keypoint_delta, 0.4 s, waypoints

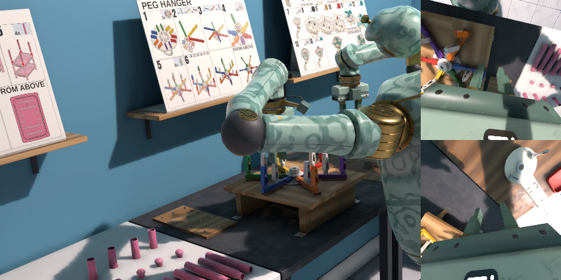R 433 420 1778, 0 100 1, 97 0 24, 40. L 139 397 1346, 4 100 2, -72 4 -70, 28. Base. Camera 610, -2 24 97, 100 9 0

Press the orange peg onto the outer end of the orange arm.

R500500500500500500500499500 L425511445491499496491503497
